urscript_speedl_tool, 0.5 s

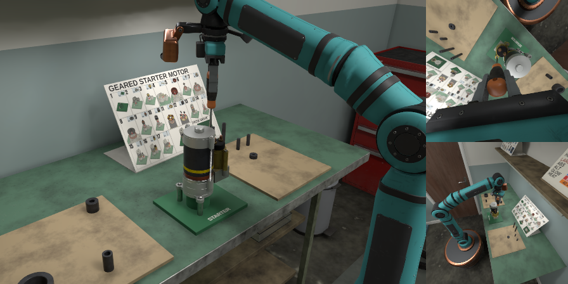R 9 312 991, 0 100 0, 9 0 -100, 31. Base. Camera 654, 2 44 90, 100 -4 0

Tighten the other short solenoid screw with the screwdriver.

speedl(in_tool([0.000, -0.004, 0.000, 0.00, -0.01, -2.05]), a=5)
rq_move(205)
set_base([0.000, 0.000, 0.000])
